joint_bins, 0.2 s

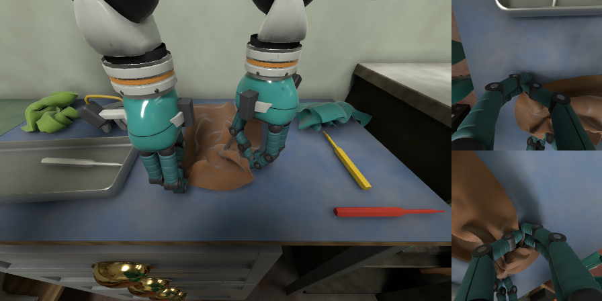R joints 77 37 -78 102 76 -82 -146, 398 -52 839, 0 0 -100, -69 -72 0, 0, tips 0 -15 144, 12 -1 146, -12 2 146. L joints 107 39 -117 114 89 -48 -88, 358 80 837, 1 0 -100, 100 0 1, 0, tips 0 -1 142, 12 0 145, -12 -13 145. Torso joints 487. Base. Head 0 43. Camera 190 0 1049, 73 0 -68, 0 -100 0

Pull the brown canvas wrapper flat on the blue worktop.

132 131 129 133 132 126 130 0 128 128 128 128 128 128 128 128 128 132 131 130 132 131 126 127 0 128 128 128 128 128 128 128 128 128 128 128 128 128 128 128
